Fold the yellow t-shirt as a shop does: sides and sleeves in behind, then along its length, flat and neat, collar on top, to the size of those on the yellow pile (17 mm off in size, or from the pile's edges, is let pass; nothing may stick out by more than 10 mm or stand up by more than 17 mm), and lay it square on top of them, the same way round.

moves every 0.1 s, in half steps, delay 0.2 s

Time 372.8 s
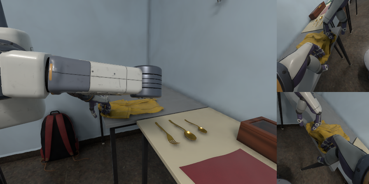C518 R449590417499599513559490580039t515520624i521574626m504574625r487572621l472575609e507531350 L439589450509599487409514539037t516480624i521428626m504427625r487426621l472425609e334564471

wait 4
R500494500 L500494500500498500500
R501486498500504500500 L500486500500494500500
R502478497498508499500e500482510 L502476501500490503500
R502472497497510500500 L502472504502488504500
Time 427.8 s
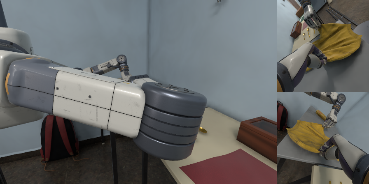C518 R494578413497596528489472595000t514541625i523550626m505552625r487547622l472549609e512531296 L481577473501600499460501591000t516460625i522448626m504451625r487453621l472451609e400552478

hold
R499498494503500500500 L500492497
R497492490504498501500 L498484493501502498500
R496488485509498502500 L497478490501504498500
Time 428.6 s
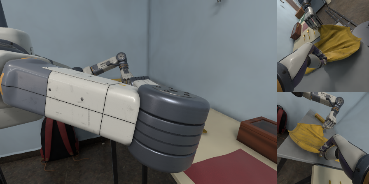C518 R494575410495593535488464593000t514541625i523550626m505552625r487547622l472549609e511531290 L480572471501600500462501592000t516460625i522448626m504451625r487453621l472451609e400552478

R496486479512496501500 L499482474502506501500
R496488482510498500500 L500486470502506501500e504494501
R498490486509500502500e493488480 L501488468502506501500t503469485
R499494492506500502500e495492486 L503492467502506501500
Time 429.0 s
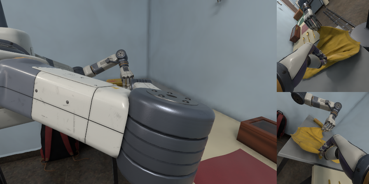C518 R493572405494589544486455588000t514541625i523550626m505552625r487547622l472549609e507530282 L480568465500600501466499594000t516460625i522448626m504451625r487453621l472451609e402550478

L503496462502506501500
L503502462502506501500
L505506461503506500500
L506510459503506500500
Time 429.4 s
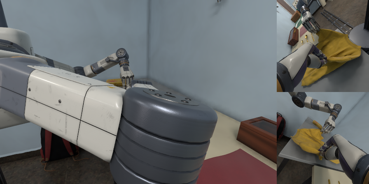C518 R492571404493588547487453587000t514541625i523550626m505552625r487547622l472549609e507529280 L481567458500600503469497595000t516460625i522448626m504451625r487453621l472451609e403550478

L506514459502506501500
L507520460502506501500
L507524460502506501500
L507526465502506501500
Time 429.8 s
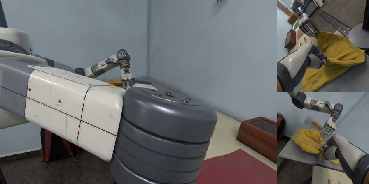C518 R492571404493588547487453587000t514541625i523550626m505552625r487547622l472549609e507529280 L482570448499600505474495597000t516460625i522448626m504451625r487453621l472451609e406553474

L505530466503506500500
L506532469503506500500
L506534472502506501500
L507534475
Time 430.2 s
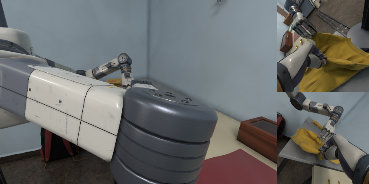C518 R492571404493588546487453587000t514541625i523550626m505552625r487547622l472549609e507529280 L483576441499600507479493597000t516460625i522448626m504451625r487453621l472451609e408556471

L505534476500504500500
L503534482503506500500
L504534485
L505530486500502500500
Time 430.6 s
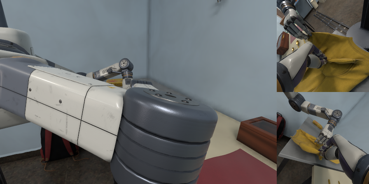C518 R492571404493588546487453587000t514541625i523550626m505552625r487547622l472549609e507529280 L484584436499600508482492598000t516460625i522448626m504451625r487453621l472451609e409559469

L503528490500504500500
L501518496
hold
hold
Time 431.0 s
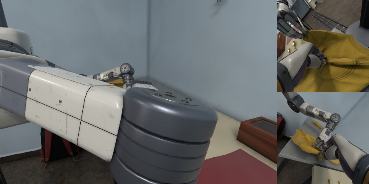C518 R492571404493588546487453587000t514541625i523550626m505552625r487547622l472549609e507529280 L485589434499600508485492598000t516460625i522448626m504451625r487453621l472451609e409561467

hold
hold
hold
hold
L500502500502500501500
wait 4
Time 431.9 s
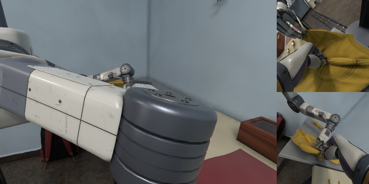C518 R492571404493588547487453587000t514541625i523550626m505552625r487547622l472549609e507529280 L485590434498600509485491598000t516460625i522448626m504451625r487453621l472451609e409561467

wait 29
L497500500496504499500
L494500501494510498500
L492502501493512500500
L492502501490514500500
L492502501491514498500
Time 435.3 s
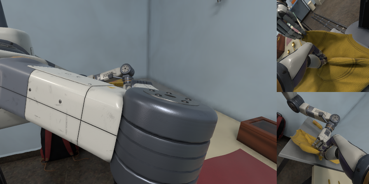C518 R492571404493588547487453587000t514541625i523550626m505552625r487547622l472549609e507529280 L484589434500600506489494599000t516460625i522448626m504451625r487453621l472451609e409562467

L493500500493512500500
L494500501
hold
hold
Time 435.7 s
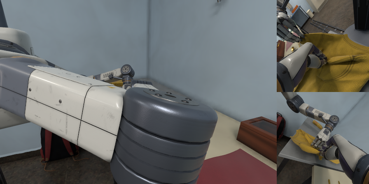C518 R492571404493588547487453587000t514541625i523550626m505552625r487547622l472549609e507529280 L483590434500600500498500600000t516460625i522448626m504451625r487453621l472451609e409562467

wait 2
Lt501479491i498512495m500501498r500495501l499495501
Lt500499497i499497499m500490500r500490500l499487501
Lt499513500i499487500m500480502r499482500l500480501
Lt499516500i499485500m500483501r500485500l501484500
Lt499517501i499484499m500488500r501492500l501492499
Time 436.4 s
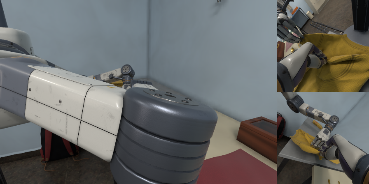C518 R492571404493588547487453587000t514541625i523550626m505552625r487547622l472549609e507529280 L483590434500600500498500600000t516459624i523446626m504449625r487449622l471446610e409562467

Lt500507500i499494499m500497499r501494500l501497499
Lt500501500
hold
hold
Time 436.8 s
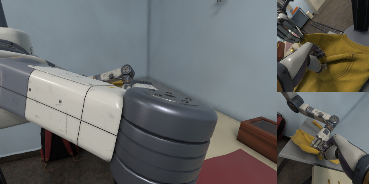C518 R492571404493588547487453587000t514541625i523550626m505552625r487547622l472549609e507529280 L483590434500600500498500600029t515476624i521431625m504431625r488434621l472431609e409562467

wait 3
L500500497497502500500
L499500492493502500500
L497500488490504500500
L496498485487504500500
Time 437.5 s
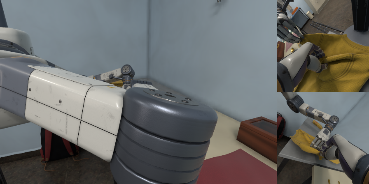C518 R492571404493588547487453587000t514541625i523550626m505552625r487547622l472549609e507529280 L482590434500600498499502600027t515474624i521432625m504432625r488432622l472430609e409562467

L496498485487504500500
L496500485487504500500
L496500485487504500500
L496498485487504500500
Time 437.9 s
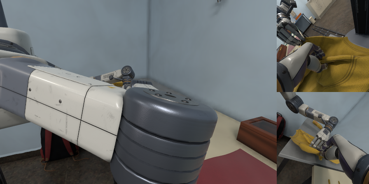C518 R492571404493588547487453587000t514541625i523550626m505552625r487547622l472549609e507529280 L482589430500599489502511599027t515474624i521432625m504432625r488432622l472430609e409564465

L497498488488504499500
L497498490492502501500
L498490496494496501500
L499480502499490502500
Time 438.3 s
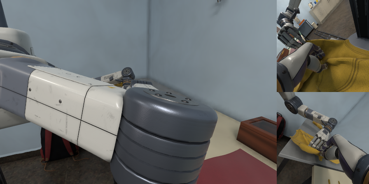C518 R492571404493588547487453587000t514541625i523550626m505552625r487547622l472549609e507529280 L481589427500598481504519598027t515474624i521432625m504432625r488432622l472430609e408566464

L498474509502486501500
L499472514503482500500
L500470517500480500500
L499468522500480500500
